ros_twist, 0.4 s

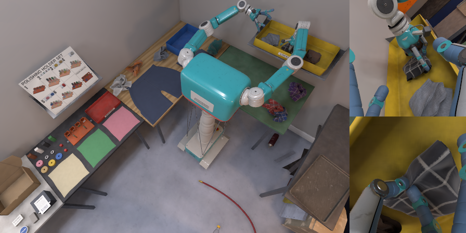R 648 -248 1218, 16 -1 -99, 99 1 16, 0, tips 0 -7 124, 75 0 122, 0 6 123, -76 0 122. L 598 -19 1381, 4 -98 -19, -100 -4 0, 79, tips 0 46 124, 90 0 114, 0 -46 123, -95 0 110. Base. Camera -709 -375 2350, 30 35 -89, 65 -76 -8

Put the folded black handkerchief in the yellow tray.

right_twist: {linear: {x: -0.007, y: 0.000, z: -0.020}, angular: {x: 0.00, y: 0.00, z: -0.02}}
right_gripper: {position: 0.000}
right_thumb: {thumb_x: 0.000, thumb_y: 0.000, thumb_z: 0.000}
right_index: {index_x: 0.000, index_y: 0.000, index_z: 0.000}
right_middle: {middle_x: 0.000, middle_y: 0.000, middle_z: 0.000}
right_ring: {ring_x: 0.000, ring_y: 0.000, ring_z: 0.000}
left_twist: {linear: {x: 0.000, y: 0.000, z: 0.000}, angular: {x: 0.00, y: 0.00, z: 0.00}}
left_gripper: {position: 0.079}
left_thumb: {thumb_x: 0.000, thumb_y: 0.000, thumb_z: 0.000}
left_index: {index_x: 0.000, index_y: 0.000, index_z: 0.000}
left_middle: {middle_x: 0.000, middle_y: 0.000, middle_z: 0.000}
left_ring: {ring_x: 0.000, ring_y: 0.000, ring_z: 0.000}
cmd_vel: {linear: {x: 0.000, y: 0.000}, angular: {z: 0.000}}
